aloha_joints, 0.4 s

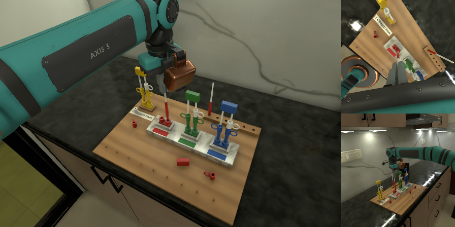R joints 20 11 80 0 89 115, 728 -240 215, 0 0 -100, 71 -70 0, 4. Camera 286 -381 587, 66 19 -72, 22 -97 -6
[0.346, 0.189, 1.397, -0.001, 1.551, 2.002, 0.03]

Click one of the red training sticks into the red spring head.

[0.345, 0.188, 1.433, -0.001, 1.516, 2.002, 0.00]
